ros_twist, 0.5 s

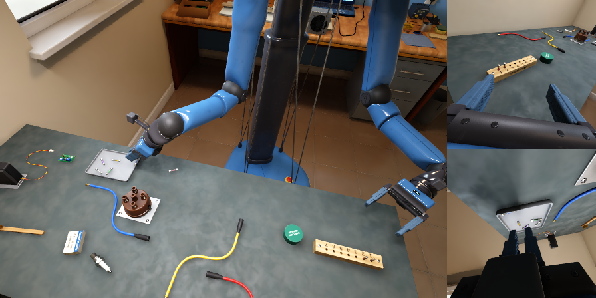R 291 -629 68, -17 -67 -72, 95 -30 5, 16. L 612 110 76, 36 -87 -34, -92 -38 0, 94. Base. Camera 848 -411 708, -65 11 -75, 14 99 3

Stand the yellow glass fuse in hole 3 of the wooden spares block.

right_twist: {linear: {x: -0.040, y: -0.066, z: -0.047}, angular: {x: 0.00, y: 0.07, z: -0.01}}
right_gripper: {position: 0.016}
left_twist: {linear: {x: 0.000, y: 0.000, z: 0.000}, angular: {x: 0.00, y: 0.00, z: 0.00}}
left_gripper: {position: 0.094}
cmd_vel: {linear: {x: 0.000, y: 0.000}, angular: {z: 0.000}}
